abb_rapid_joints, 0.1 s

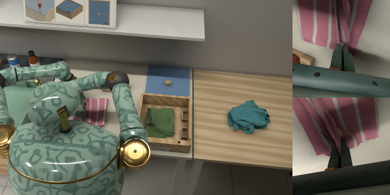R joints 120 -16 -114 83 140 -100 122, 419 70 34, 1 -31 -95, 0 -95 31, 2. L joints 109 37 -105 96 124 -70 -107, 547 103 34, 0 -36 -93, 1 93 -36, 2. Torso joints 203. Base. Camera -398 -320 1213, 64 6 -77, 11 -99 2
T_ROB_R: MoveAbsJ [120.1,-15.9,-114.0,83.5,140.4,-99.7,122.3], vmax, fine, tool0;
T_ROB_R: g_MoveTo 2.4;
T_ROB_L: MoveAbsJ [108.7,36.5,-104.9,96.3,123.9,-69.8,-106.8], vmax, fine, tool0;
T_ROB_L: g_MoveTo 2.1;
Set_torso [202.7];
Set_base [0.0,0.0,0.0];

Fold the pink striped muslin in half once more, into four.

T_ROB_R: MoveAbsJ [120.3,-16.0,-113.8,84.1,140.4,-99.5,122.6], vmax, fine, tool0;
T_ROB_R: g_MoveTo 0.0;
T_ROB_L: MoveAbsJ [108.8,36.5,-105.0,96.2,123.1,-69.7,-106.4], vmax, fine, tool0;
T_ROB_L: g_MoveTo 0.3;
Set_base [0.2,-0.1,0.0];
